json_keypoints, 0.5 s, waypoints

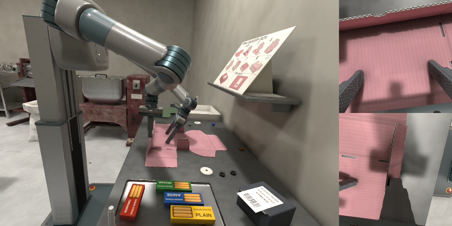R 378 -40 72, -1 0 -100, -100 4 1, 0. L 486 55 19, -47 1 -88, 3 100 0, 127. Base. Camera 418 -889 461, 7 96 -28, 100 -6 6
{"right": {"points": [380.1, -40.6, 192.3, 388.4, -40.9, 72.2, 368.4, -40.1, 72.5]}, "left": {"points": [542.8, 53.0, 124.7, 488.6, 128.3, 18.8, 484.0, -18.8, 18.8]}, "base": [0.0, 0.0, 0.000]}

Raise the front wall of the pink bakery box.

{"right": {"points": [418.4, -43.6, 142.3, 428.5, -43.1, 22.3, 408.1, -42.3, 22.3]}, "left": {"points": [538.0, 53.2, 115.1, 485.0, 128.9, 8.6, 479.6, -19.0, 9.0]}, "base": [-0.1, 0.0, 0.000]}
